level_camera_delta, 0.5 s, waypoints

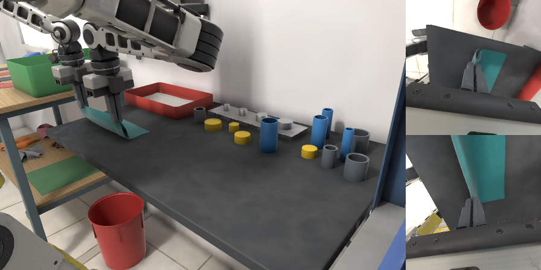R -239 275 748, 2 100 2, 70 -3 71, 2. L -374 274 881, 2 100 2, 70 -3 72, 2. Base. Camera 335, -2 41 91, 100 4 0

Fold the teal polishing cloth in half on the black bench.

R479529478501500498498 L479528479501500499498 B500500500
